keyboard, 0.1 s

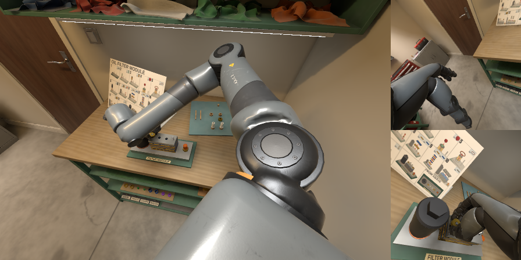R -199 506 432, -1 100 0, 45 1 89, 15, tips 16 30 123, 25 60 124, 6 63 124, -13 40 61. L -548 370 47, 0 100 0, 74 0 -67, 96, tips 17 13 122, 29 -106 123, 6 -107 125, -18 -107 121. Base. Head -48 48. Camera 624, 0 74 67, 100 0 0

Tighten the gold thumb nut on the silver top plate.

R> e5 x15 ring 0 0 -2
